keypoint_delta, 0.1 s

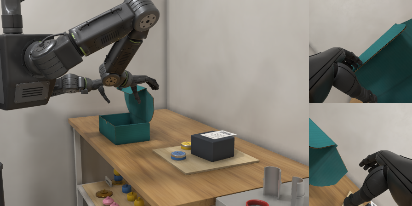R -34 243 1503, 43 84 34, 65 -55 52, 73, tips 13 -3 105, 18 82 106, 3 82 106, -11 82 102, -23 82 89. L -183 273 1699, 63 71 32, -64 70 -32, 69, tips 13 3 105, 18 -77 106, 3 -80 105, -10 -82 102, -23 -81 89. Base. Camera 464, 0 18 98, 100 1 0

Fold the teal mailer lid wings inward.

R515507514508499503508495498t500500501i499501500r500500500l500500500 L506487576489508487505509482t500500500i499498500m500498500r500500501l500498500 B500500500
